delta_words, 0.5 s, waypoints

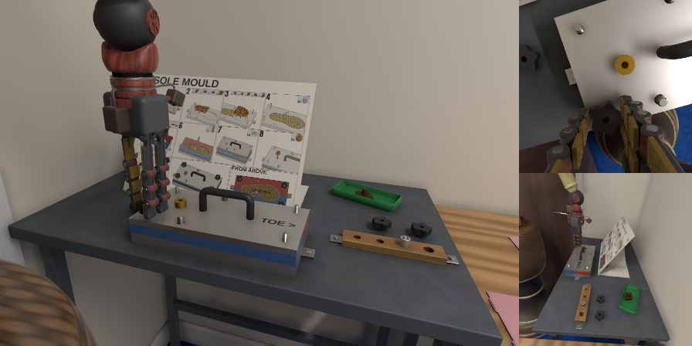R -187 240 491, 0 100 1, 86 1 -51, 34. Camera 320, 1 35 94, 100 -3 0

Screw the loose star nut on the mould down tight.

R right 1 cw 29 close 11
